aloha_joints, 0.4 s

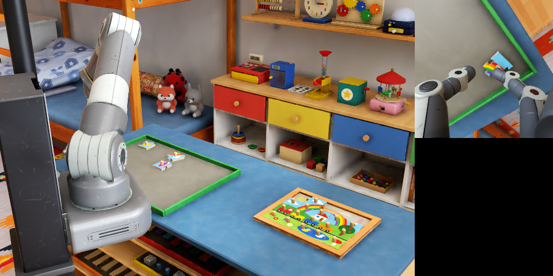R joints -58 50 31 84 -46 63 -79, 184 630 85, 0 -1 -100, -94 35 0, 28, tips 0 -27 175, 30 124 157, 0 24 178, -30 122 159. Torso joints 740. Base. Camera -130 -1078 845, 37 84 -39, 91 -40 -2
[-1.017, 0.865, 0.539, 1.473, -0.801, 1.098, -1.377, 0.18, 0.000, -0.027, 0.175, 0.030, 0.124, 0.157, 0.000, 0.024, 0.178, -0.030, 0.122, 0.159, 0.740, 0.000, 0.000, 0.000]

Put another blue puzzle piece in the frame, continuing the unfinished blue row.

[-1.085, 0.940, 0.537, 1.389, -0.831, 1.109, -1.407, 0.18, 0.000, -0.027, 0.175, 0.030, 0.124, 0.157, 0.000, 0.024, 0.178, -0.030, 0.125, 0.156, 0.740, 0.000, 0.000, 0.000]
